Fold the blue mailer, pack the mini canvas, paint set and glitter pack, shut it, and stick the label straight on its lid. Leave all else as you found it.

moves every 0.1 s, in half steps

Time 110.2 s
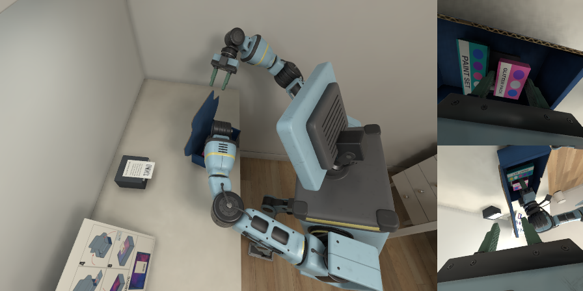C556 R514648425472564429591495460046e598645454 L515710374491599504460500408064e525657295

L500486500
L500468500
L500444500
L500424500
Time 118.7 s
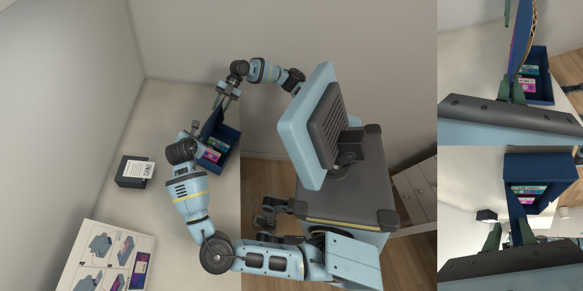C556 R517672410462564433592521468037e610657461 L499672372525564572585520452006e518661266

R486498493500496500463
R493496497500494500500
hold
R499498498498500501540
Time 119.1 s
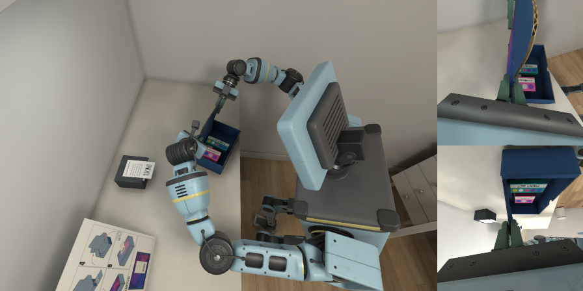C556 R515672410465565432593520471006e607657460 L500672372525564572586520452006e518661266

R505498497497510502500
R513500501497520502540
R525496519498516501533
R532488541498506501520
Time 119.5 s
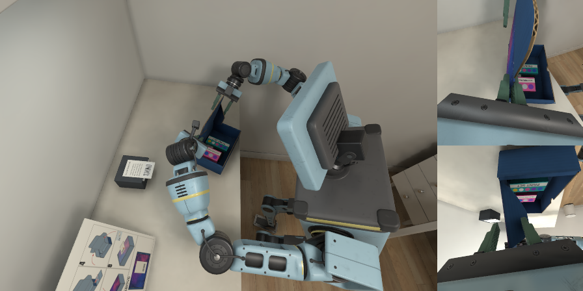C556 R518671411458563435590520462054e614657462 L500672372526564572585520452006e518661266

R536470558 L504502499503500508500
R536452558503500498500 L509504496506500516500
R537430523520502487500 L518508491508500523500
R534420482540506473500 L524512489512500528500
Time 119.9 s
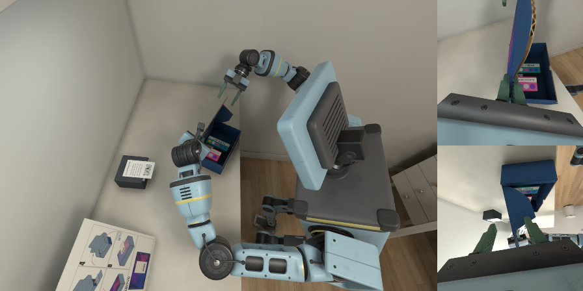C556 R526662421459568439590519461059e619654463 L502673372519563575583531453006e518662261

R516430448553508467500e426412468 L526516488512502533500
R497452430557508467500 L526518488512502533500
R474480414559508466500 L521518488512502528500
R456502402554510466500 L516514492507500522500
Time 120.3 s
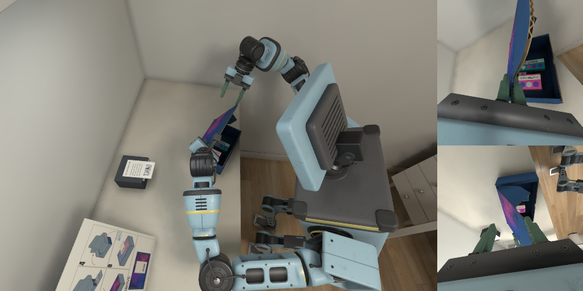C556 R527651408477594474592512463061e600636453 L506675368504558581573554458006e518666251

R445518395548510471500e378434389 L516512506505502511500
R453526411542508477500 L508510512
R491524446523504487500
R523530473508502497500
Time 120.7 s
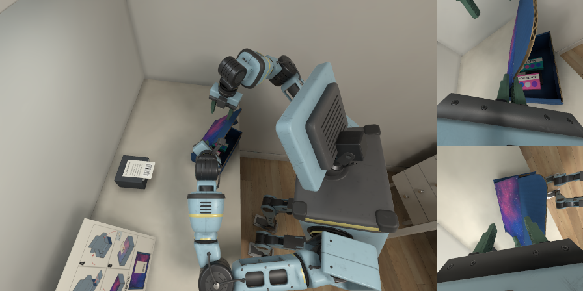C556 R519655389494600503592507461059e580626433 L508676368502556583570559459006e518667250

R531534489 L499504503498500501500
R523538492
R513544494
R506550498
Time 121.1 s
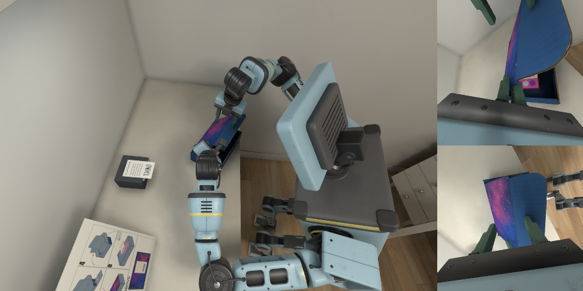C556 R524661387493600503591507460060e581629437 L508677369501557582569559458006e519667250

R502554503e503518512
R496554505500500500497
R487546509
R479542512501500502500 L503496498503502498500
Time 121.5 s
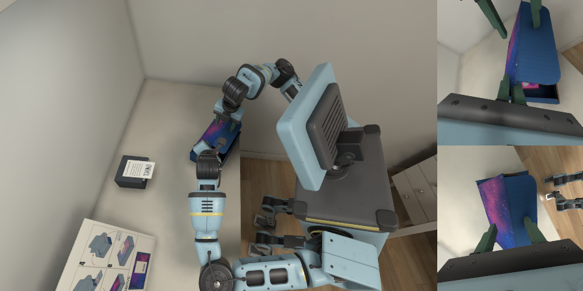C556 R524670388494600502591506460057e581633438 L508677369500557582569559458006e518667250

R487538506503500508500 L507502496507502507500
R500536500506500513500 L513508494509500518500
R509536496507500517500 L518516491512500526500
R512536497508498519504 L521522491514502532500
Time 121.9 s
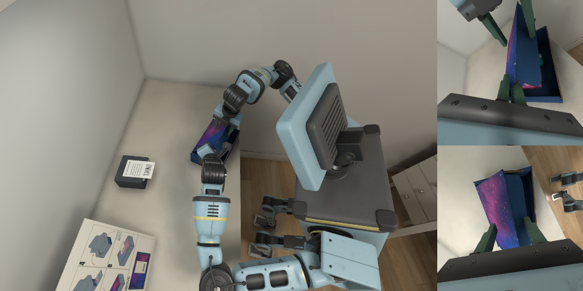C556 R524677388488599506591514460058e582635440 L510679368493552585561570463006e519669246

R511538498508498519500 L522526493515502533500
R508538497508500519500 L519526492515502533500
R504536499507500517500 L519526492513504530500
R503532501507500517504e508506509 L517526493512504528500
